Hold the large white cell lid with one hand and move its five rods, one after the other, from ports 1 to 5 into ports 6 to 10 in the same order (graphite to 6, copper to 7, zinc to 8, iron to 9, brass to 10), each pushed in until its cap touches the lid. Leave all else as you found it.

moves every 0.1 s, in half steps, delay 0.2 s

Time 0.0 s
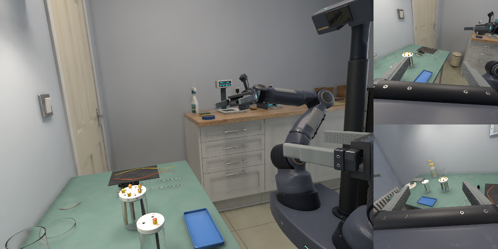C510 R537522459426507433435517574110e656533508 L548527338447507584585502553110e644512332

hold
R500496500 L500496500
R500486500e500486500 L500484500e500486500
R500470502e500470500 L500470500e500468500
R500458502e500460500 L500460502e500460500
R500450500e499456496 L500450502e502460500
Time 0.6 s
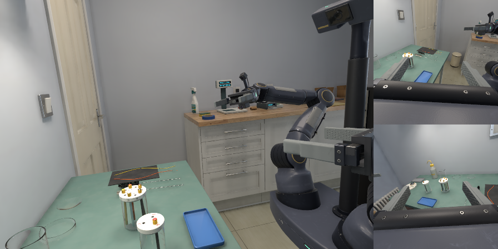C510 R537518459426507433435517574110e656529508 L548523338447507584585502553110e644508332

R500452500e499456496 L500450500e502460500
R500458500e500458500 L500456500e500458500
R500458502e500458500 L500456502e500458500
R500458502e500458500 L500458502e500458500
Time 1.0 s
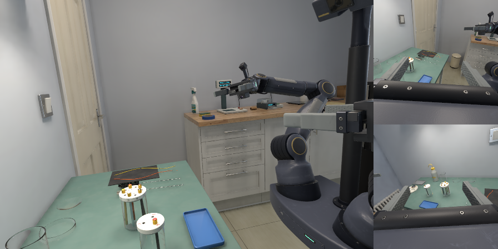C510 R537509459426507433435517574110e656522508 L548514338447507584585502553110e644502332

R500460500e500460502 L500460500e500458500
R500460500e500460502 L500460500e500458500
R500456500e500458500 L500456500e500458500
R500458502e500460500 L500458502e500460500
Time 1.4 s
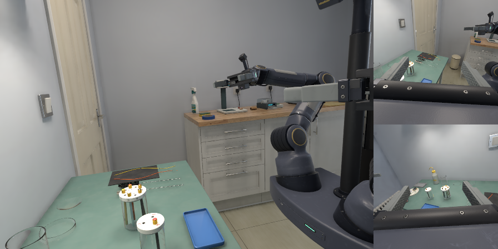C510 R537500459426507433435517574110e656513508 L548505338447507584585502553110e644492332

R500462502e500460500 L500462502e500460500
R500468500e501462504 L500468500e498460499
R500480500e501472506 L500480500e498468499
hold
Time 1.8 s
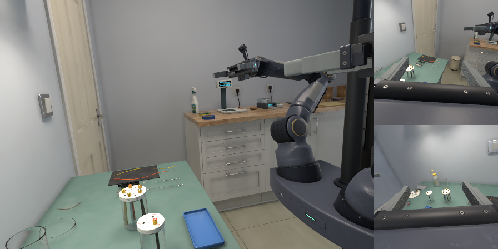C510 R537491459426507433435517574110e656504508 L548496338447507584585502553110e644483332

hold
hold
hold
hold
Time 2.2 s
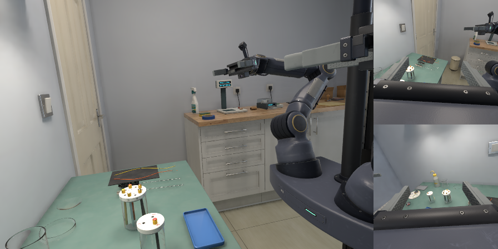C510 R537490459426507433435517574110e656500509 L548495338447507584585502553110e644479331

hold
L495500503500498498500
L487504507497498497500
L480508511494496493500
L471514517491492490500
L463520519489490488500
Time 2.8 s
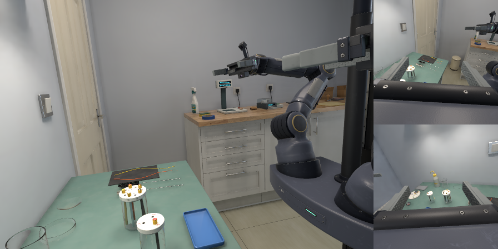C510 R537490459426507433435517574110e656500508 L546495339446509584584501554110e642478333

L456524523487488487500
L448532524484484483500
L444538525482482484500e478486521
L436546527481482482500
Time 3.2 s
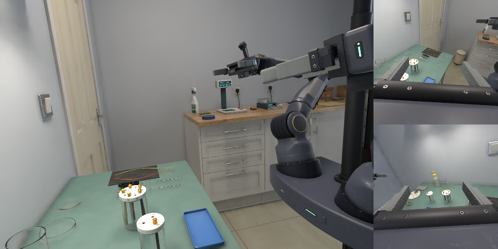C510 R537490459426507433435517574110e656500508 L539499343442520579580499560110e640476335

L434552526481480482500
L432556526480478484500
L432562526478478485500
L432564526476478487500
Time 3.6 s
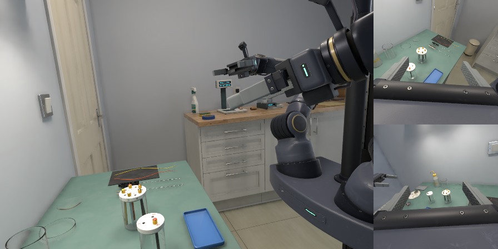C510 R537490459426507433435517574110e656500508 L523511349435541564569498572110e632472340

L433568528477478491500e456494512
L436566527480478494500e454498505
L433574528481478496500e445500501
L436568535484480500500e442504499
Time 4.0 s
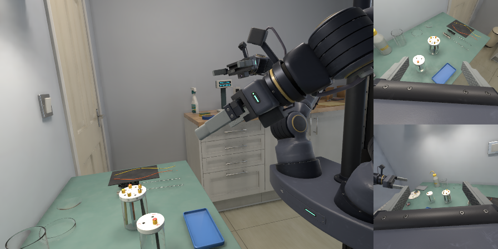C510 R537490459426507433435517574110e656500508 L509525355431555546558504582110e622471344

R500500500 L447558535489482505500e446506496
L451548538492486508500e446510490
L456542541496488511500e447514486
L463532544501488514500e451518483
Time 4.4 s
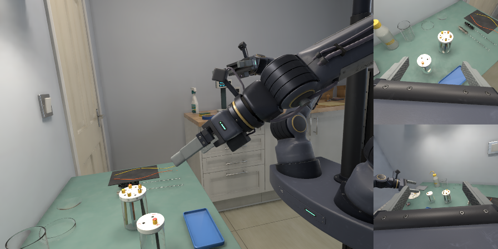C510 R537490459426507433435517574110e656500508 L497538361426559531547513588110e612471343

L468522547504488516500
L472510546508490519500e457522475
L477500542511492520500e460526470
L481492541515494519500
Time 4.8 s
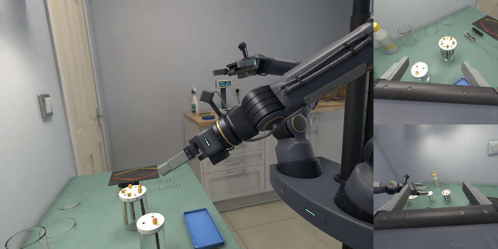C510 R537490459426507433435517574110e656500508 L487546372417551523536517592110e598476338

L486486536515494519500
L491480531517494519500
L494476526517494519500e480524474
L496474519516496517500e482524475
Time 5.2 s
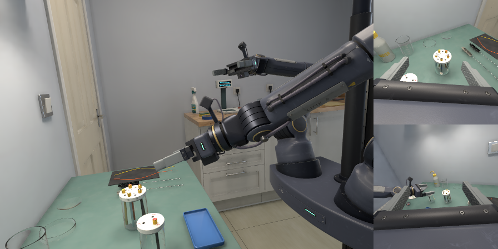C510 R537490459426507433435517574110e656500509 L483545381409536523529512595110e592482333

L499474515515496513500e487520478
L501478512513496511500
L502482508511496510500
L501486504506498507500
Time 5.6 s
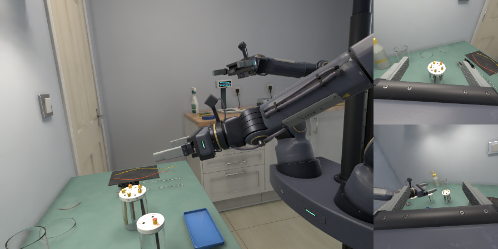C510 R537490459426507433435517574110e656500508 L482540384406524523524504597110e589485329

L500492502503500503500
hold
hold
hold
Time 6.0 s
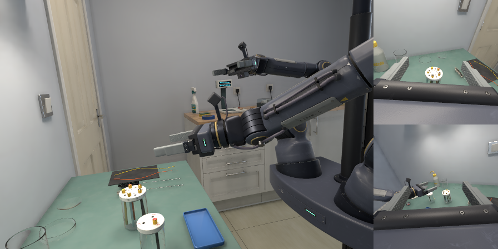C510 R537490459426507433435517574110e656500508 L482537386404517522523500597110e588487327

hold
hold
L504498499
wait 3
R481510482505496497460 L499512502500500500486
R461524464509494496460 L497526503
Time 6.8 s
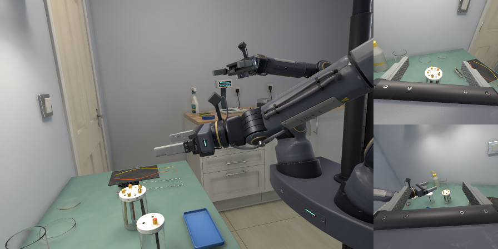C510 R537490459426507433435517574110e656500508 L482537385404517522523500597110e588486327

R441534450515492494460 L492532502
R435540443517490492500 L494526501
R432544438519488492500 L496526501
R433544440519488492466 L496526501
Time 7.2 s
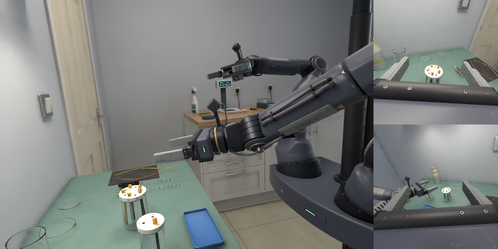C510 R529494452429514431432514572110e646493511 L481541386404517522523500597105e584489326

R435544441519488492500 L496524501
R435546441519488492500 L498524500
R435546443519488492500 L498524500
R435546443519488492500 L496524501
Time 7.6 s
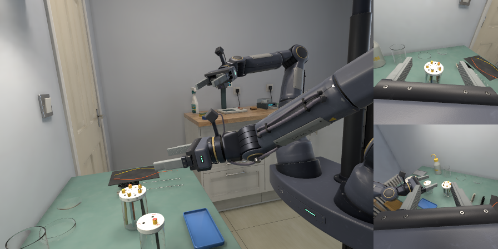C510 R511506437439531427426508566062e617477507 L479548386404517522523500597096e579495325

R437548443519488492500 L496524501
R437550443519488492500 L496526501
R438550445519488492500 L498526500
R438550447519488492500 L496524501
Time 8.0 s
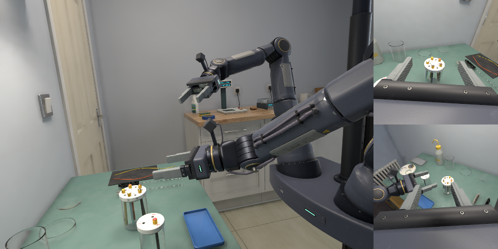C510 R499515426447544427421505561062e600472500 L478553386404518522523500597096e576498324

R440550446521488491500 L497522503
R441552448521488491500 L496522501
R439554449521488491500 L498524500
R439556449521488491500 L499526502
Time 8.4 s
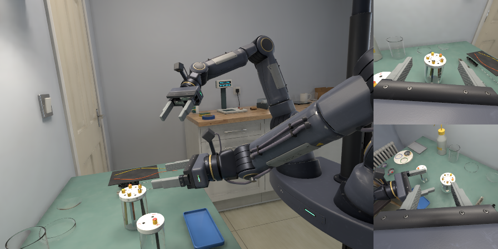C510 R484527413458558431415502553062e577472487 L477559387404518522523500597096e572503323

R443556450521486491500 L497524503
R444556452519486492500 L497524503
R439558450517490494500 L496524501
R444556453513494495500 L496524501
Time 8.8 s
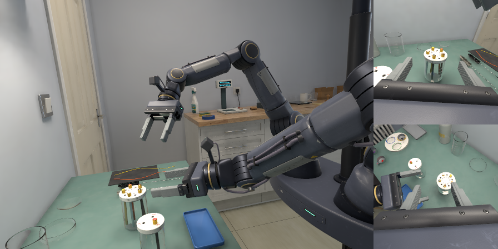C510 R469541400471573438410500543062e553482467 L476565387404517522523500597096e567509322

R456544461 L499518502
R469530474 L500512502
R486510491499500502500
R498502499 L502500501
